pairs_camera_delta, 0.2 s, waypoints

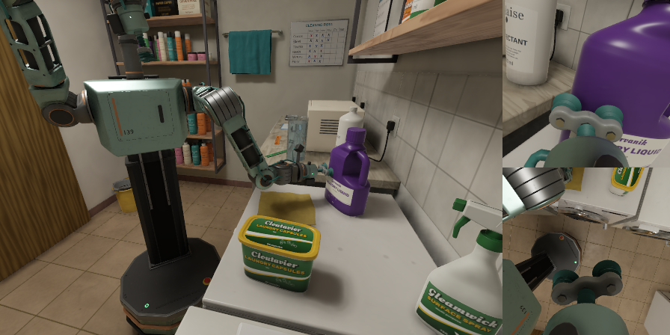R -240 -250 527, 21 89 42, 22 37 -90, 40. L 289 8 839, 97 -7 24, 25 37 -89, 0. Camera 466, -1 -92 -40

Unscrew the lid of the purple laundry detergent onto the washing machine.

R: position x=-2 y=-1 z=+0 rotation rx=-0.1 ry=+0.0 rz=-0.1 | L: position x=-22 y=-6 z=+7 rotation rx=+0.2 ry=+3.9 rz=+1.0
